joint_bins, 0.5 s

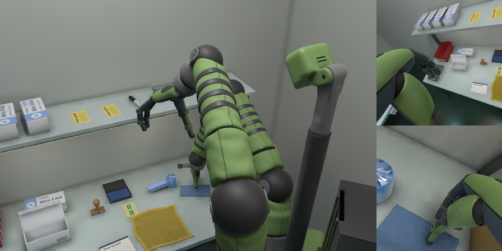R joints 37 42 -2 116 -123 40 145, 457 -589 25, -9 0 -100, 34 -94 -3, 14, tips 17 20 147, 15 65 144, 6 33 81. L joints -61 4 4 90 -42 86 60, 361 -13 708, 0 0 -100, -100 0 0, 118, tips 15 27 141, 23 -110 144, 6 -110 144. Torso joints 532. Camera 14 813 1283, 28 -80 -53, -94 -34 1

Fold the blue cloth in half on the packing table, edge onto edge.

129 131 128 127 126 129 130 31 128 128 128 128 127 128 127 128 128 128 128 128 128 128 128 128 255 128 128 128 128 128 128 128 128 128 128
